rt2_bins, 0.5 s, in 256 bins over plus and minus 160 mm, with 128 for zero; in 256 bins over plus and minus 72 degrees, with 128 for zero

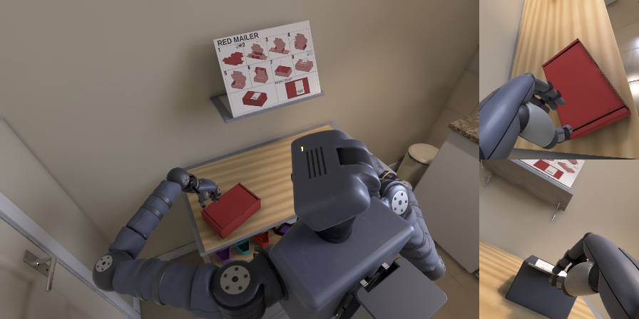R 359 -530 94, 82 12 -56, 57 -9 82, 0, tips 15 39 125, 16 55 126, 6 43 74, -10 40 66, -22 39 59. L 491 129 143, -2 10 -99, -25 96 10, 34, tips 15 -22 124, 21 -71 125, 4 -72 125, -13 -72 122, -28 -74 109. Base. Camera -116 289 940, 65 -33 -69, -51 -86 -7

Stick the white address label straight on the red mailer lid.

0 128 128 128 128 128 128 254 129 131 126 129 124 125 128 128 125 128 128 126 129 129 126 128 128 128 128 128 128 165 128 128 128 128 128 128 128 128 128 128 128 128 128 128 128 128 128 128
